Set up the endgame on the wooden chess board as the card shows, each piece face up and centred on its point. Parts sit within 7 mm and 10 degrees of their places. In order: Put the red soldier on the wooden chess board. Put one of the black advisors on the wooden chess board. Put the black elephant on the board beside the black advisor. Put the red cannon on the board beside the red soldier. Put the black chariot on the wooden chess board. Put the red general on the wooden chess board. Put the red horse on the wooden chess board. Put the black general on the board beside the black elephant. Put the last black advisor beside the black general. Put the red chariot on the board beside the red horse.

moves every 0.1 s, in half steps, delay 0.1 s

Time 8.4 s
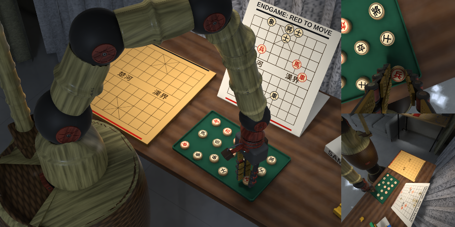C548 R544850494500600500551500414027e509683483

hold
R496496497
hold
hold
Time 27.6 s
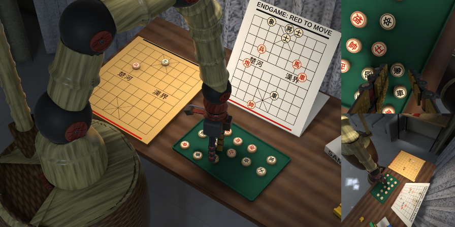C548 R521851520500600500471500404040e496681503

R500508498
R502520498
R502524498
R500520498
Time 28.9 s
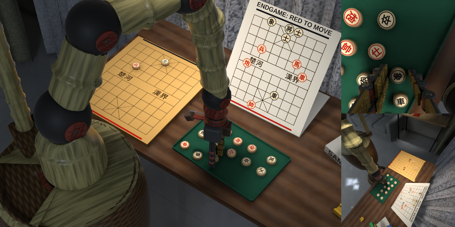C548 R521857521500600500471500404039e499687505

hold
hold
R498496498
R498488498
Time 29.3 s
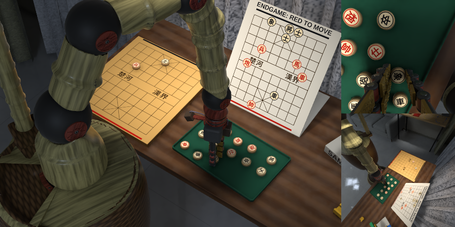C548 R521858520500600500471500404028e499687505

R498478500
R500468500
R500464498
R498474498
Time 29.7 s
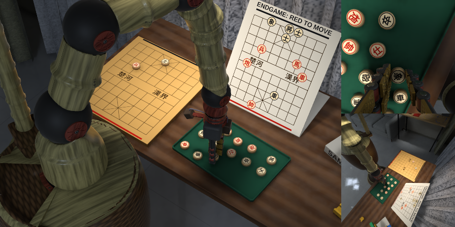C548 R521854521500600500471500404028e497684504

R498488498
R500496498
hold
R500494498
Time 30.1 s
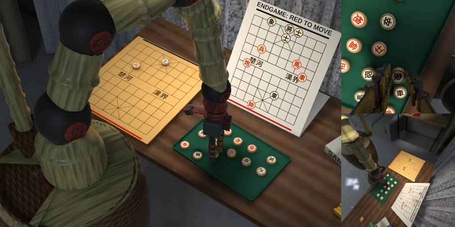C548 R521851521500600500471500404028e496681503

R498478500500498500500
R493456507500492500500
R483440530500480500500
R473432554500468500500
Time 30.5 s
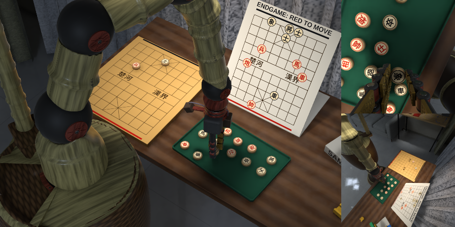C548 R521847521500600500473500404028e494678503

R463440587498450502500
R455452612500436502500
R451468626500426502500
R450476628502420502500
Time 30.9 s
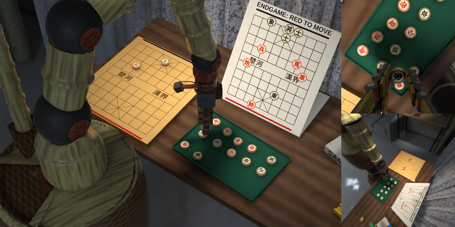C548 R513835538501600499506499400028e483670509

R453482622502416502500
R456486616502416502500
R457490612502416502500
R457492610502416502500
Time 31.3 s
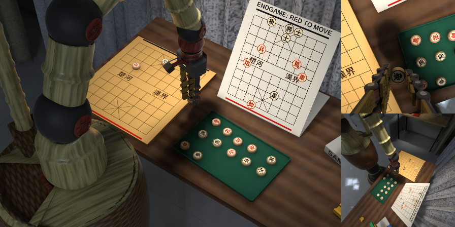C548 R504831564501600499561499421028e474671521

R459494611504416501500
R459496611504416501500
R459496611502414500500
R459498611502416500500
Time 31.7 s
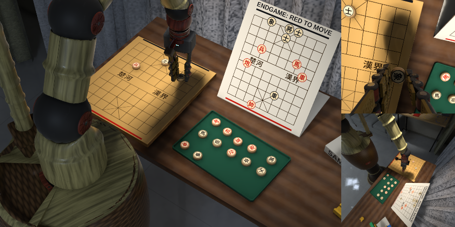C548 R495831588500600499595499470028e467676532

R457500612502416500500
R454504616502416502500
R453510622502418500500
R451516624502422500500
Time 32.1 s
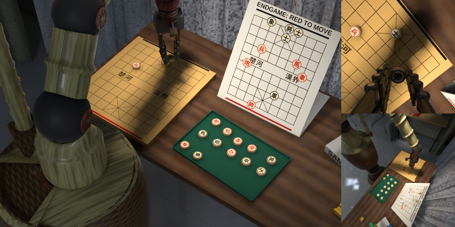C548 R487831613500600499595500531028e461686544

R452528620504428501500
R454538608504438501500
R462550583504452501500
R472552558504466501500
